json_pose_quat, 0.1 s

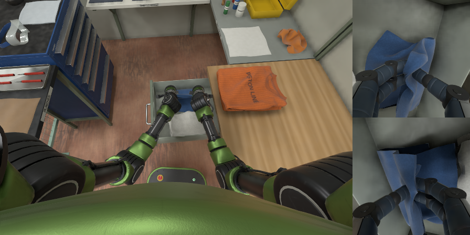R 615 -84 746, 39 7 -92, -92 5 -39, 1, tips 0 -9 143, 12 9 145, -12 9 145. L 610 55 746, 40 -1 -92, 90 18 39, 1, tips 0 9 143, 12 -9 145, -12 -9 145. Base. Head 3 66. Camera 93 3 1590, 40 2 -91, 5 -100 0
{"right": {"position": [0.615, -0.084, 0.746], "rotation": [0.167, -0.679, 0.706, -0.114], "gripper": 0.001, "thumb": [0.000, -0.009, 0.143], "index": [0.012, 0.009, 0.145], "middle": [-0.012, 0.009, 0.145]}, "left": {"position": [0.610, 0.055, 0.746], "rotation": [0.159, 0.627, 0.752, 0.127], "gripper": 0.001, "thumb": [0.000, 0.009, 0.143], "index": [0.012, -0.009, 0.145], "middle": [-0.012, -0.009, 0.145]}, "base": [0.000, 0.000, 0.000], "head": [0.051, 1.151]}

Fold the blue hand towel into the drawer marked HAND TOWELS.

{"right": {"position": [0.597, -0.086, 0.728], "rotation": [0.183, -0.676, 0.701, -0.133], "gripper": 0.000, "thumb": [0.000, 0.003, 0.137], "index": [0.012, -0.001, 0.141], "middle": [-0.012, -0.001, 0.141]}, "left": {"position": [0.595, 0.053, 0.728], "rotation": [0.174, 0.625, 0.747, 0.147], "gripper": 0.000, "thumb": [0.000, -0.004, 0.137], "index": [0.012, 0.002, 0.140], "middle": [-0.012, 0.001, 0.141]}}
